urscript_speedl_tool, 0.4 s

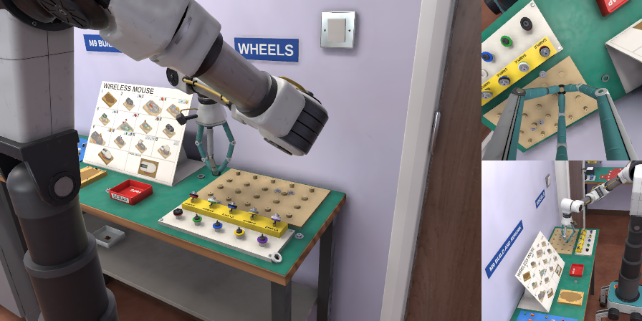R -90 458 988, 1 100 8, 10 -8 99, 11, tips 0 -11 198, 11 5 199, -10 6 199. Camera 545, -2 40 92, 100 5 0

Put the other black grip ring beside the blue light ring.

speedl(in_tool([-0.032, -0.220, -0.027, 0.07, 0.00, 0.00]), a=5)
rq_move(255)
set_thumb([0.000, 0.000, 0.000])
set_index([0.000, 0.000, 0.000])
set_middle([0.000, 0.000, 0.000])
